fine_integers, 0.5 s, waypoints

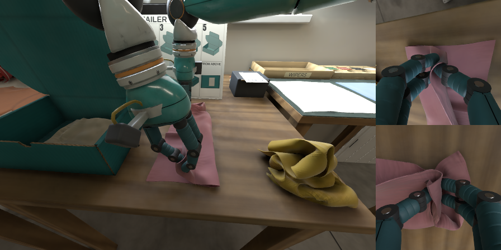R 556 -87 28, -1 0 -100, 98 -20 -1, 6, tips 0 -12 145, 12 11 146, -12 11 146. L 336 -40 45, -14 -26 -95, 45 84 -30, 0, tips 0 1 145, 12 -7 147, -12 -3 147. Base. Head -12 38. Camera 190 -18 240, 77 -16 -61, -21 -98 0
55581,-8729,2790,-24290,-19823,105,587,0,-1224,14488,1152,1081,14617,-1151,1066,14613,33643,-3972,4520,-7434,-29404,4520,0,0,149,14536,1152,-670,14723,-1151,-278,14664,0,0,0,-2101,6617

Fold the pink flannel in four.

56000,-8996,4622,-24289,-19825,104,943,0,-1348,14489,1151,1224,14612,-1152,1209,14621,33660,-3974,4531,-7435,-29407,4528,4,0,-2081,13112,1152,1248,13787,-1152,1450,13691,0,-3,-1,-2106,6607
